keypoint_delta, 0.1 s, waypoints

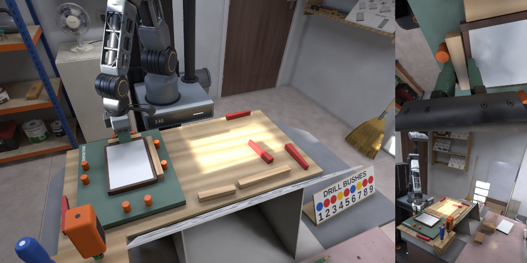R -242 504 590, 0 100 0, 35 0 -94, 24. Base. Camera 1420, 1 63 78, 100 -1 0

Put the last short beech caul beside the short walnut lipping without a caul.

R503480497502500501503500501 B500500500
